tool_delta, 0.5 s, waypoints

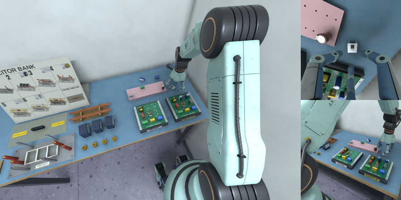R 166 645 522, 0 100 -1, 98 0 17, 48, tips 0 -32 147, 28 16 147, -28 16 147. Base. Camera 1490, 0 84 54, 100 0 0

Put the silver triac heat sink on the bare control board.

R501504530499501502501t500500500i500500500m500500500
